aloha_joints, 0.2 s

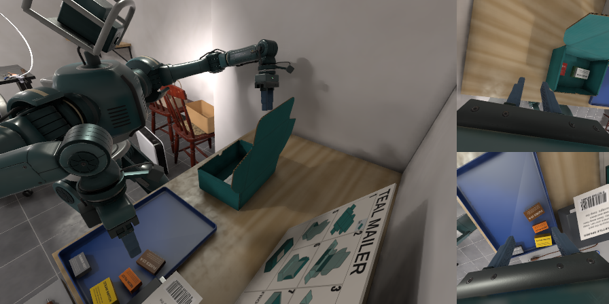R joints 117 80 -103 117 -80 99 -21, 364 -367 127, 1 1 -100, 85 -53 0, 75. L joints 99 48 -80 80 -78 90 14, 554 244 185, 16 -29 -94, -36 -91 22, 34. Torso joints 257. Base. Camera 632 -559 512, -23 79 -56, 96 29 1
[1.725, 0.830, -1.392, 1.388, -1.357, 1.575, 0.249, 0.31, 2.046, 1.402, -1.806, 2.045, -1.390, 1.730, -0.360, 0.68, 0.257, 0.000, 0.000, 0.000]

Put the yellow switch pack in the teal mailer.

[1.725, 0.829, -1.392, 1.388, -1.358, 1.576, 0.249, 0.31, 2.037, 1.531, -1.789, 2.024, -1.444, 1.786, -0.479, 0.68, 0.257, 0.000, 0.000, 0.000]
